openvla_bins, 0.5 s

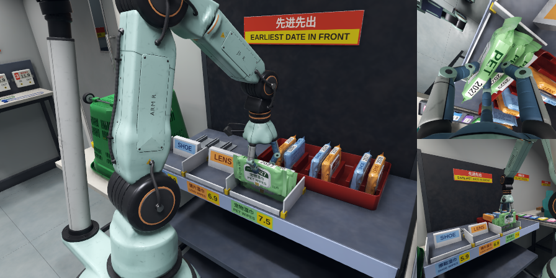R 155 80 822, 8 90 43, 63 -38 67, 27, tips 0 -22 147, 17 11 146, -17 11 147. Base. Camera 556, -8 -90 -43

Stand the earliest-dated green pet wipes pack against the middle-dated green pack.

128 139 133 125 127 130 44 128 128 128 128 128 128 128 128 128 128 128 128
